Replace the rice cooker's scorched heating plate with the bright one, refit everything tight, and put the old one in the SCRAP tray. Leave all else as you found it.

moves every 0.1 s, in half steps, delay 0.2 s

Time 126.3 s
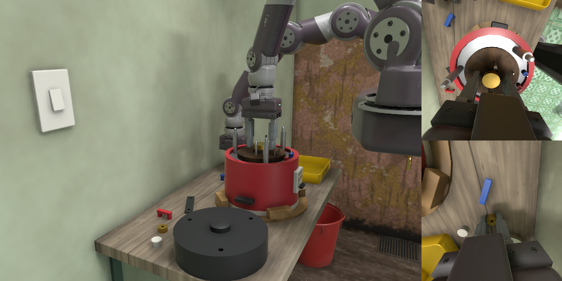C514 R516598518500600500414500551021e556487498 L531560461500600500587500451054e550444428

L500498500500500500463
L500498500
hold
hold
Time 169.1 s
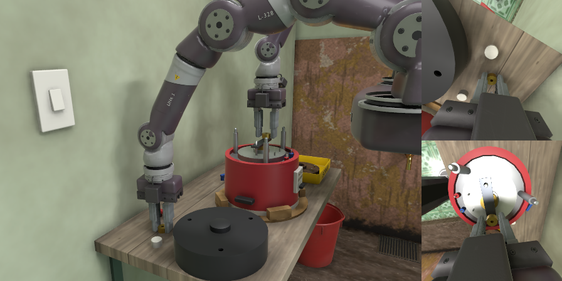C514 R535554470500600500404500527032e574439467 L468599423500600500403500526021e507485408

R504498501501384502500
R504498499498384501500
R502498499498410501500
R501498502500456500500
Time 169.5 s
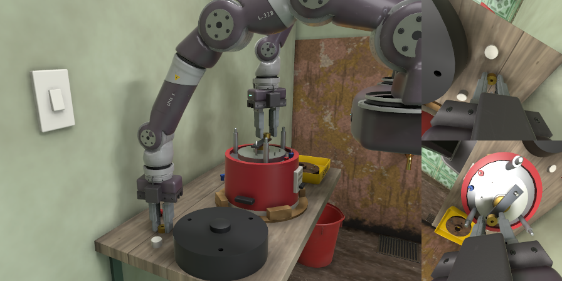C514 R535554470500600500416500446032e574439467 L468599423500600500403500526021e507485408

hold
hold
R504500499500500500468
hold
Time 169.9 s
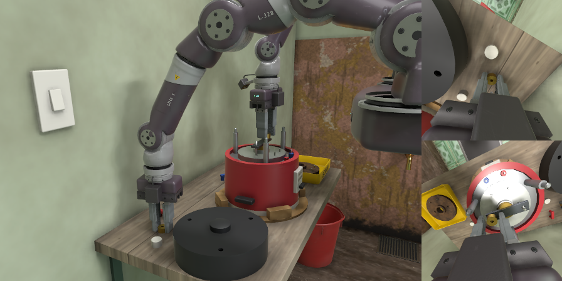C514 R535554470501600500436500424032e574439467 L468599423500600500403500526021e507485408

hold
hold
R504498501500526500500
R504498501500570500500
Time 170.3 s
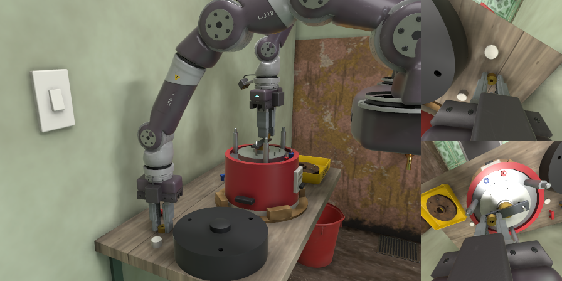C514 R535554470500600500436500424021e574439467 L468599423500600500403500526021e507485408

R504498501500602500500
R504498501501614502500
R504498501502614499500
R504498501502614499500
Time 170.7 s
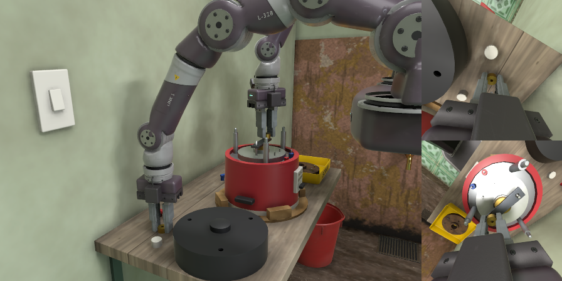C514 R535554470500600500403500477021e575439467 L468599423500600500403500526021e507485408

R504498501500614500500
R504500501500616500500
R504498501502616499500
R504498501502614499500
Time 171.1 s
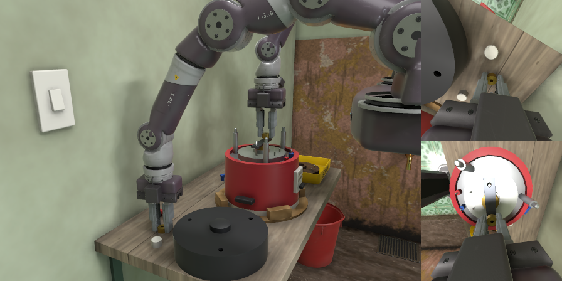C514 R535554470500600500418500557021e575439467 L468599423500600500403500526021e507485408

R504498501500614500500
R504498501500616500500
R504498501500616500500
R504498501502614499500
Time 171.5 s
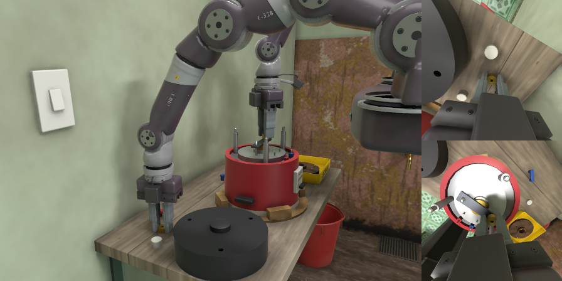C514 R535554470500600500487500599021e575439467 L468599423500600500403500526021e507485408

R504498501502614499500
R504498499500614500500
R504498499500614500500
R504498499500614500500
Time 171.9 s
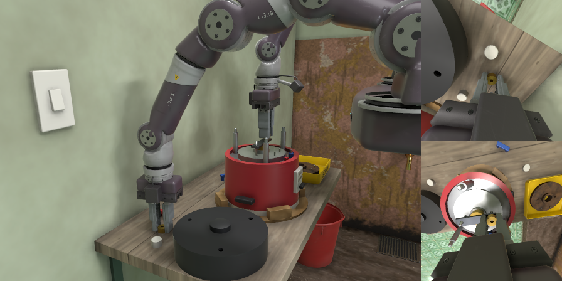C514 R535554470500600500565500576021e575439467 L468599423500600500403500526021e507485408

R504498499500616500500
R504498499502616499500
R504498499502614499500
R504498499500614500500
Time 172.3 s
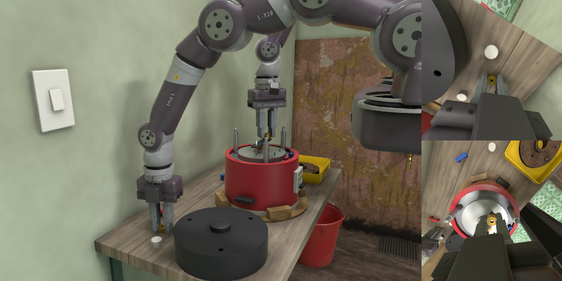C514 R535554470500600500600500502021e575439467 L468599423500600500403500526021e507485408

R504498499500616500500
R504498499500616500500
R504498499500614500500
R504498499500614500500
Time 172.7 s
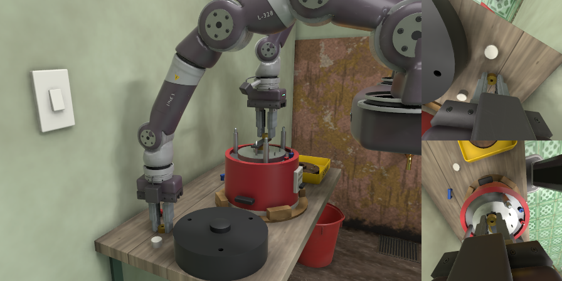C514 R535554470500600500569500427021e575439467 L468599423500600500403500526021e507485408

R504498499502590499500
R504498499502546499500
hold
hold
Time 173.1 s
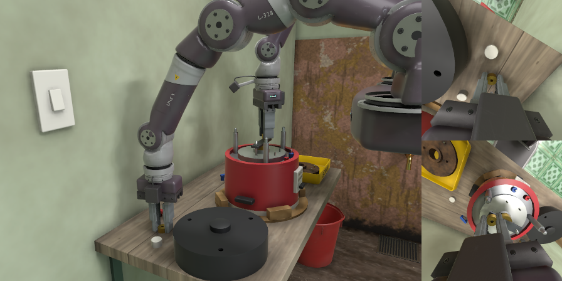C514 R535554470500600500514500401021e574439467 L468599423500600500403500526021e507485408

hold
R504498499500500500511
hold
hold
hold
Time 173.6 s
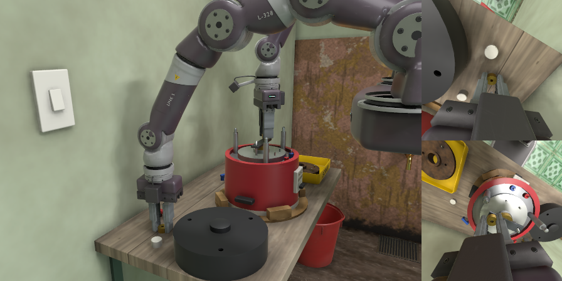C514 R535554470500600500513500401032e574439467 L468599423500600500403500526021e507485408

R501500502500474500500
R501500502500430500500
R503498501500398500500
R502498499498386501500
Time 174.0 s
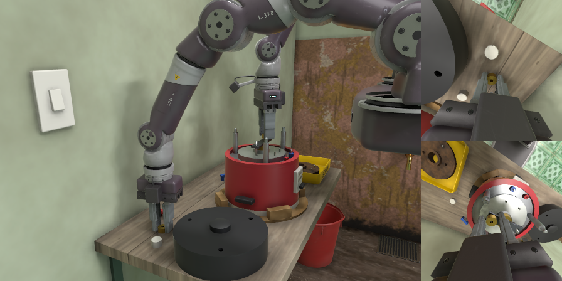C514 R535554470500600500527500404032e574439467 L468599423500600500403500526021e507485408

R502498499498384501500
R503498501498384501500
R504498501500386500500
R503498501500386500500
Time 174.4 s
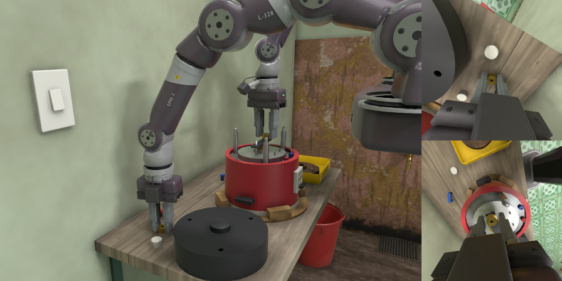C514 R535554470500600500589500454032e574439467 L468599423500600500403500526021e507485408

R502498499500386500500
R502498499498384501500
R503500501498384501500
R503500501500386500500
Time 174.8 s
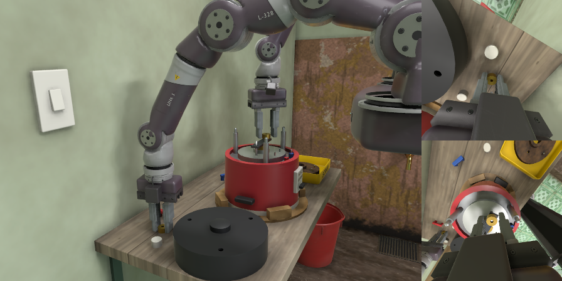C514 R535554470500600500597500525032e574439467 L468599423500600500403500526021e507485408

R504498501500386500500
R504498499500386500500
R502498499500386500500
R502498499500384500500
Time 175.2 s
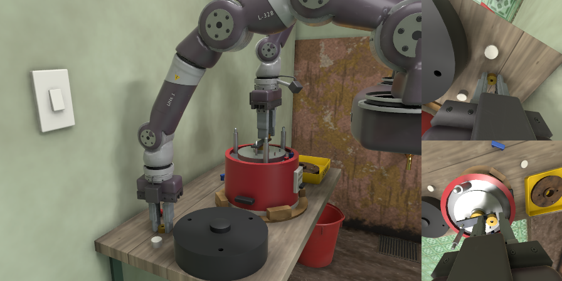C514 R535554470500600500546500589032e575439467 L468599423500600500403500526021e507485408

R503498501500384500500
R503498501500386500500
R503498501500386500500
R502498499500384500500
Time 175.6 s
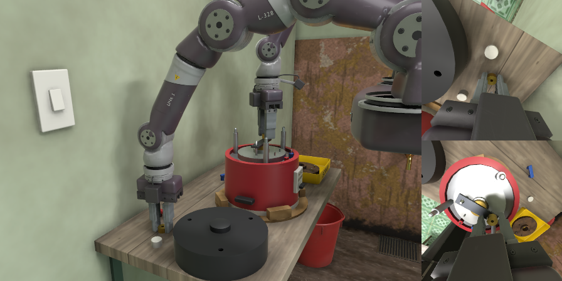C514 R535554470500600500456500590032e575439467 L468599423500600500403500526021e507485408

R502500499500386500500
R502500499500386500500
R503498501500386500500
R504498501498384501500
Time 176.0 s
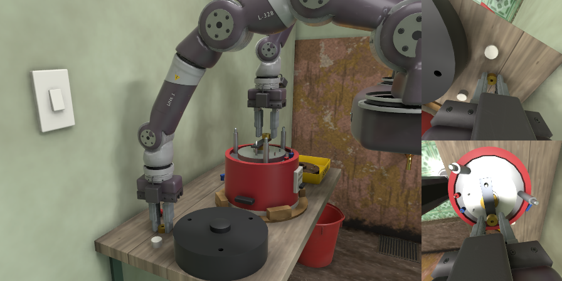C514 R535554470500600500404500527032e574439467 L468599423500600500403500526021e507485408

R504498501498384501500
R503498501500386500500
R503498501500412500500
R502498499500454500500
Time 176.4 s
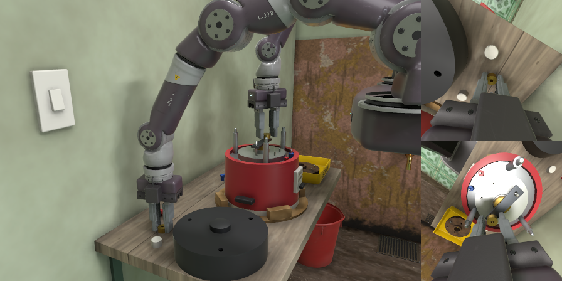C514 R535554470500600500411500455032e575439467 L468599423500600500403500526021e507485408

hold
hold
R503500501500502500468
hold
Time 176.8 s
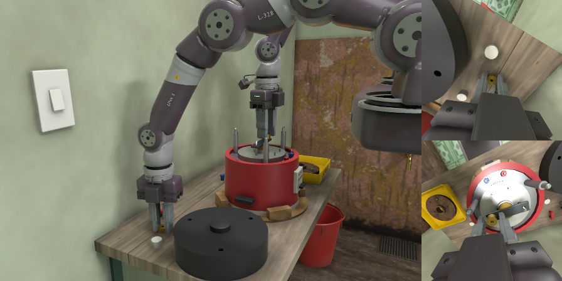C514 R535554470500600500436500423032e574439467 L468599423500600500403500526021e507485408

hold
hold
R504498499500524500500
R504498499500568500500
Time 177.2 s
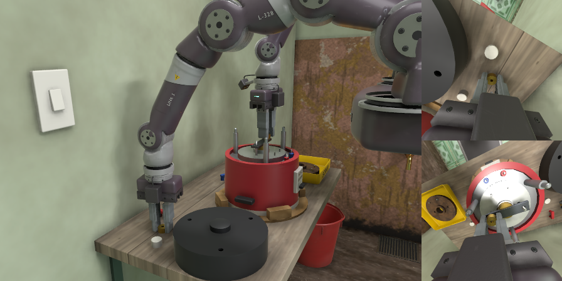C514 R535554470500600500435500424021e574439467 L468599423500600500403500526021e507485408

R504498499500602500500
R504498499500614500500
R504498501502616499500
R504498501502614499500
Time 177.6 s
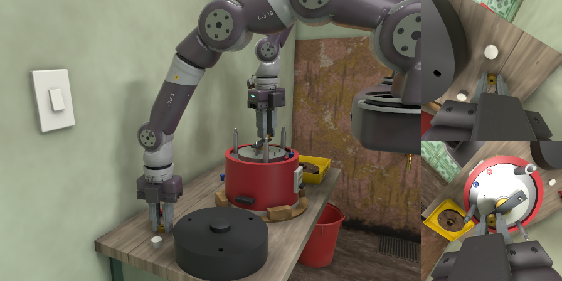C514 R535554470500600500410500457021e574439467 L468599423500600500403500526021e507485408

R504498501502614499500
R504498501500616500500
R504498501500616500500
R504498501502614499500
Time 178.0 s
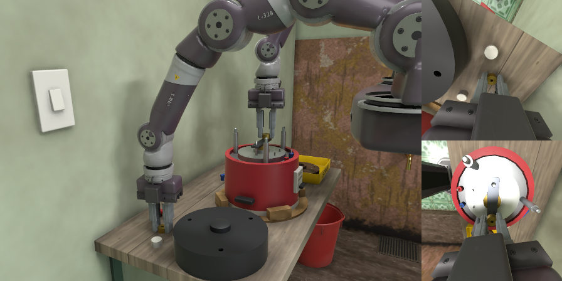C514 R535554470500600500412500548021e574439467 L468599423500600500403500526021e507485408

R504498501502614499500
R504498499502614499500
R504498499500616500500
R504498499500616500500
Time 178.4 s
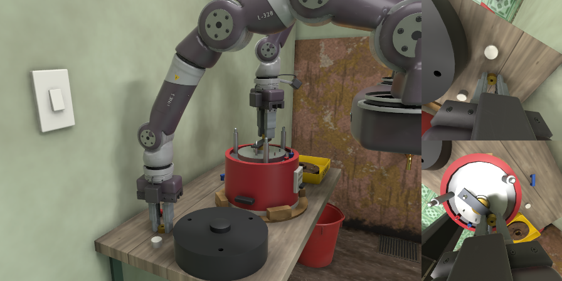C514 R535554470500600500477500597021e574439467 L468599423500600500403500526021e507485408

R504498499502614499500
R504498499502614499500
R504498499502614499500
R504498499500616500500
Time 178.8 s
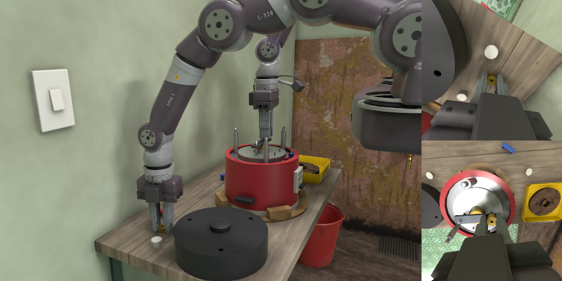C514 R535554470500600500557500582021e574439467 L468599423500600500403500526021e507485408

R504498499500616500500
R504498499502614499500
R504498499502614499500
R504498499500614500500
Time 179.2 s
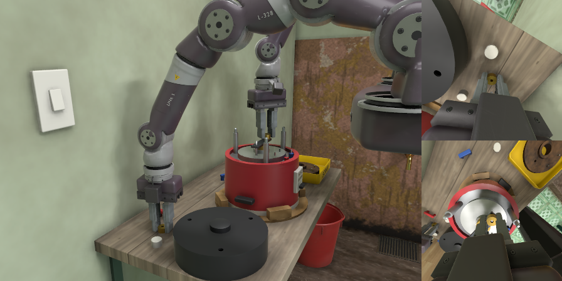C514 R535554470500600500599500513021e574439467 L468599423500600500403500526021e507485408

R504498499500616500500
R504498499500616500500
R504498499500614500500
R504498499502614499500
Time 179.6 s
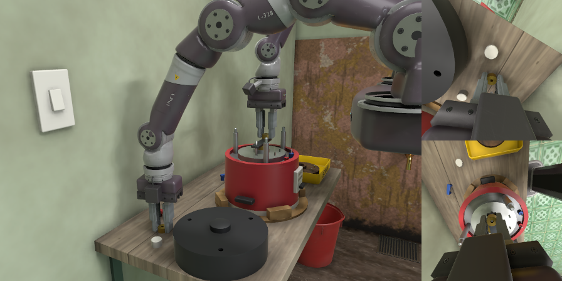C514 R535554470500600500576500435021e574439467 L468599423500600500403500526021e507485408

R504498499502590499500
R504498499502546499500
hold
hold
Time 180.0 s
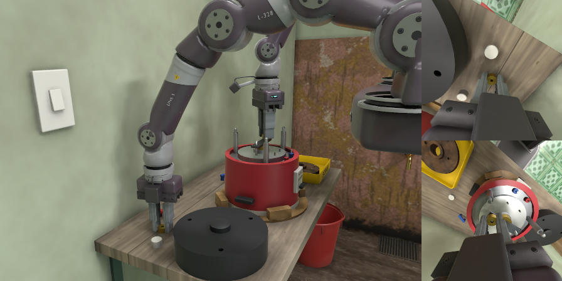C514 R535554470500600500516500401021e574439467 L468599423500600500403500526021e507485408

hold
R504498499500500500511
hold
hold
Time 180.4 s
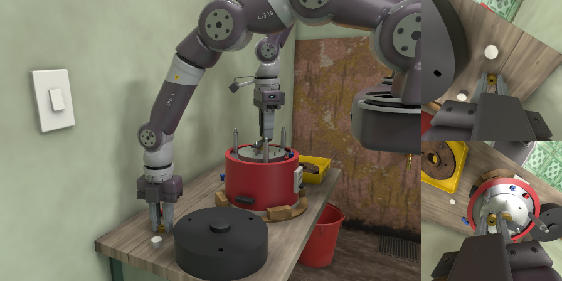C514 R535554470500600500514500401022e574439467 L468599423500600500403500526021e507485408

hold
R501500502500474500500
R501500502500430500500
R503498501500396500500
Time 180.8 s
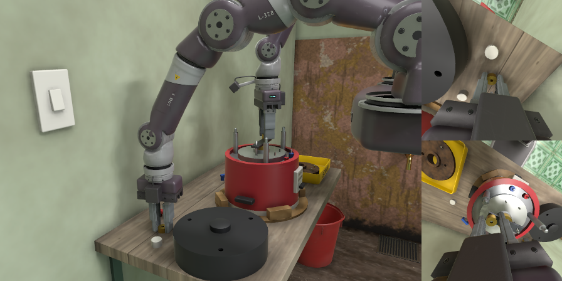C514 R535554470500600500515500401032e574439467 L468599423500600500403500526021e507485408

R504498499498386501500
R504498499498386501500
R503498501500386500500
R503498501500384500500
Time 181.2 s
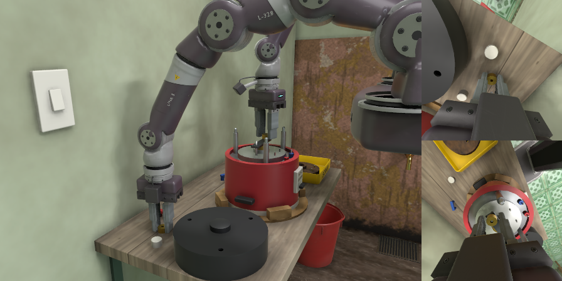C514 R535554470500600500577500436032e574439467 L468599423500600500403500526021e507485408

R503498501498384501500
R502498499498386501500
R502498499500386500500
R502500499500386500500
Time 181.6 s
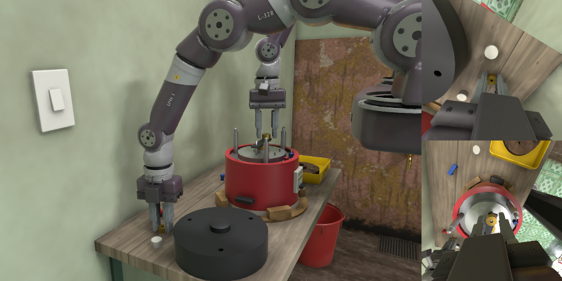C514 R535554470500600500599500515032e574439467 L468599423500600500403500526021e507485408

R503500501500384500500
R503498501498384501500
R503498501498386501500
R503498501500386500500
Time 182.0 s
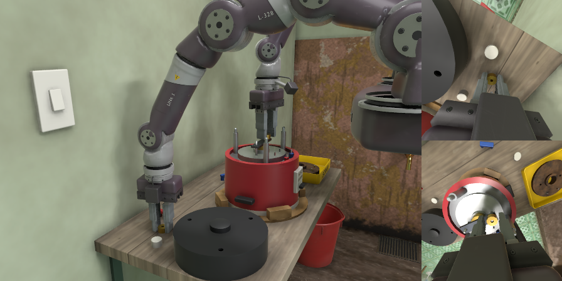C514 R535554470500600500555500583032e574439467 L468599423500600500403500526021e507485408

R504498501500386500500
R504498499500386500500
R502498499500384500500
R502498499500384500500
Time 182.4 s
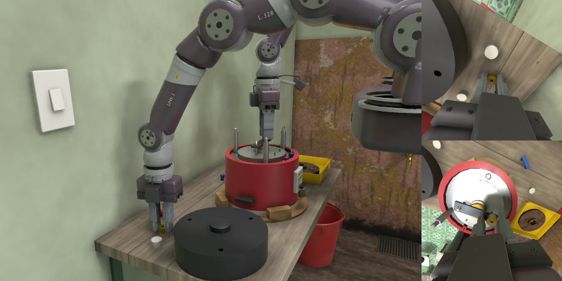C514 R535554470500600500476500597032e574439467 L468599423500600500403500526021e507485408

R503498501500386500500
R503500501500386500500
R502500499500386500500
R502498499498386501500
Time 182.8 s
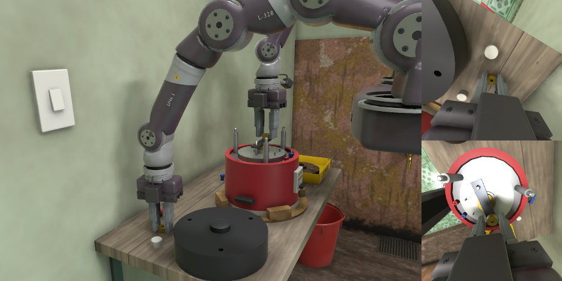C514 R535554470500600500411500546032e574439467 L468599423500600500403500526021e507485408

R503498501498386501500
R503498501500384500500
R504498501500384500500
R504498499500410500500
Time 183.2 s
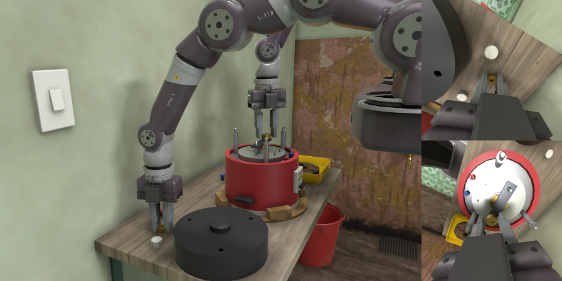C514 R535554470500600500403500476032e574439467 L468599423500600500403500526021e507485408

R502498499498456501500
hold
R503500501500500500500
R503500501501500502468
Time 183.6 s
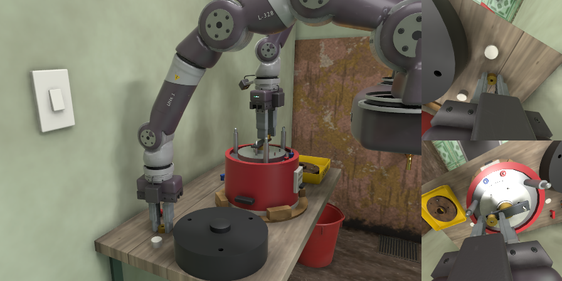C514 R535554470500600500435500424032e574439467 L468599423500600500403500526021e507485408

hold
R504498499500500500500
hold
R504498499500526500500
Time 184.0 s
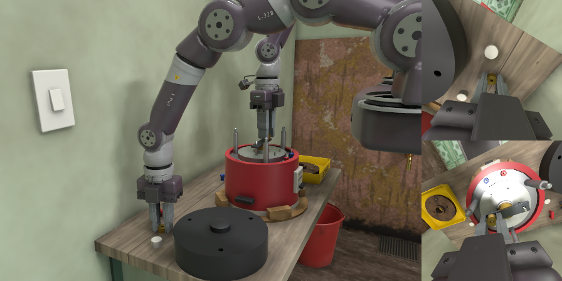C514 R535554470500600500436500423021e574440467 L468599423500600500403500526021e507485408

R504498499500570500500
R504498499500602500500
R504498501502614499500
R504498501502616499500
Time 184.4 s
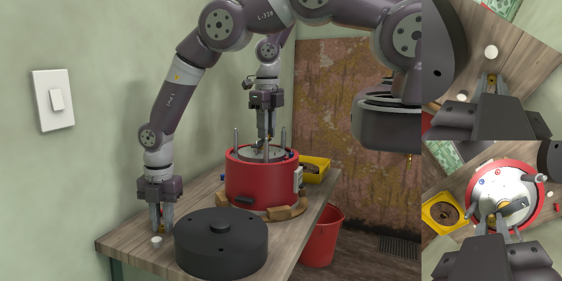C514 R535554470500600500415500448021e574439467 L468599423500600500403500526021e507485408

R504498501502616499500
R504498501500616500500
R504498501500614500500
R504498501500614500500
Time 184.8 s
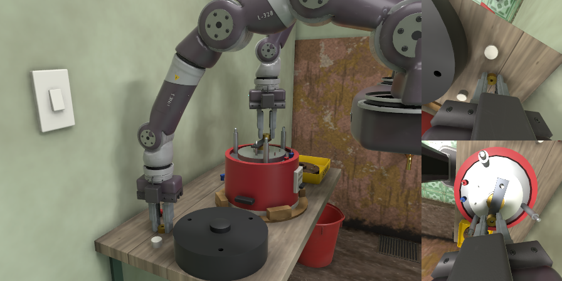C514 R535554470500600500402500519021e574439467 L468599423500600500403500526021e507485408

R504498501500614500500
R504498501502614499500
R504498501502616499500
R504498499500616500500
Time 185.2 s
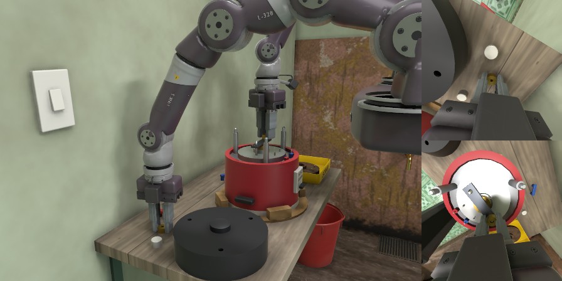C514 R535554470500600500448500585021e574439467 L468599423500600500403500526021e507485408

R504498499500614500500
R504498499502614499500
R504498499502616499500
R504498499500614500500
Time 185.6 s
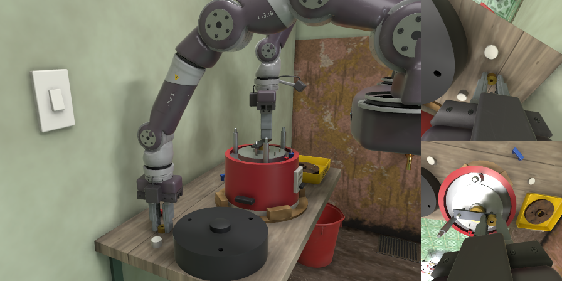C514 R535555470500600500528500596021e574439467 L468599423500600500403500526021e507485408

R504498499500614500500
R504498499500616500500
R504498499500616500500
R504498499502614499500
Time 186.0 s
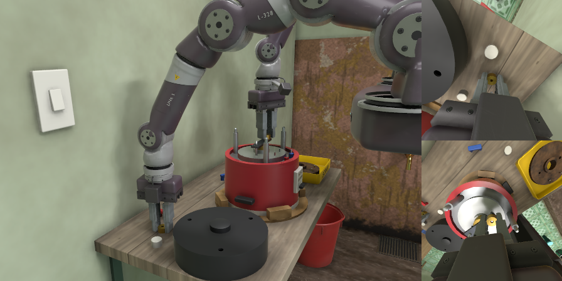C514 R535555470500600500594500533021e574440467 L468599423500600500403500526021e507485408

R504498499502614499500
R504498499500614500500
R504498499500616500500
R504498499500616500500
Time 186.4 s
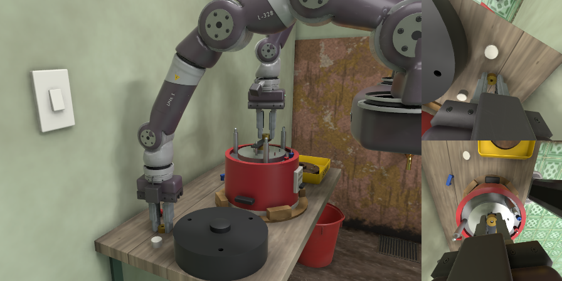C514 R535555470500600500588500452021e574440467 L468599423500600500403500526021e507485408

R504498499500614500500
R504498499502590499500
R504498499502546499500
hold
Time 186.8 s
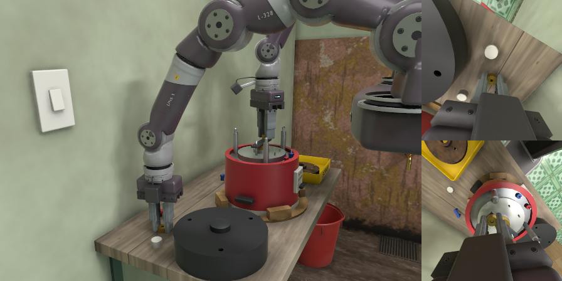C514 R535555470500600500534500406021e574440467 L468599423500600500403500526021e507485408

hold
R504498499500498500515
hold
hold
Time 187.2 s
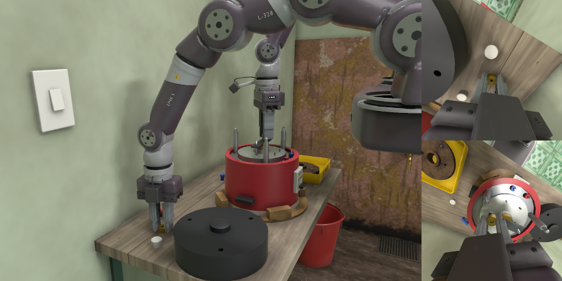C514 R535555470500600500514500401021e574440467 L468599423500600500403500526021e507485408

hold
R501496502 L503494501
R501478502500498500500 L503476503
R503460503500490500500e513474502 L509450503e504484501
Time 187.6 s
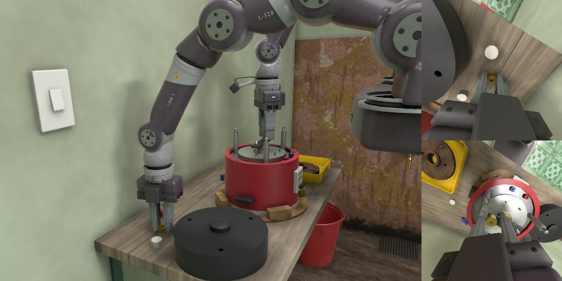C514 R535555470500600500514500401036e574440467 L468599423500600500403500526021e507485408

R511454513500466500500 L527422512
R519456525500440500500 L545404523
R528462541500422500500 L566400535
R533468554498412501500 L581404543
